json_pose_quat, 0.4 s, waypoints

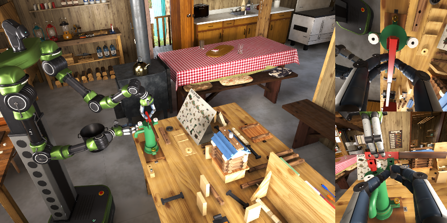R 599 -43 307, 95 30 0, 30 -95 0, 4, tips 0 -11 145, 12 9 146, -12 12 146. L 683 21 340, -4 -5 -100, 96 29 -5, 6, tips 0 12 145, 12 -11 146, -12 -11 146. Base. Camera 845 -1279 1190, -2 84 -54, 100 -2 -7
{"right": {"position": [0.599, -0.043, 0.307], "rotation": [0.107, -0.700, -0.107, -0.698], "gripper": 0.004, "thumb": [0.000, -0.011, 0.145], "index": [0.012, 0.009, 0.146], "middle": [-0.012, 0.012, 0.146]}, "left": {"position": [0.683, 0.021, 0.340], "rotation": [0.000, -0.596, -0.803, 0.030], "gripper": 0.006, "thumb": [0.000, 0.012, 0.145], "index": [0.012, -0.011, 0.146], "middle": [-0.012, -0.011, 0.146]}, "base": [0.000, 0.000, 0.000]}

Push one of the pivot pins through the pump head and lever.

{"right": {"gripper": 0.000, "thumb": [0.000, -0.003, 0.142], "index": [0.012, 0.005, 0.145], "middle": [-0.012, 0.003, 0.143]}, "left": {"position": [0.683, 0.019, 0.339], "rotation": [-0.001, -0.596, -0.803, 0.031], "gripper": 0.000, "thumb": [0.000, -0.011, 0.133], "index": [0.012, 0.011, 0.135], "middle": [-0.012, 0.013, 0.132]}}
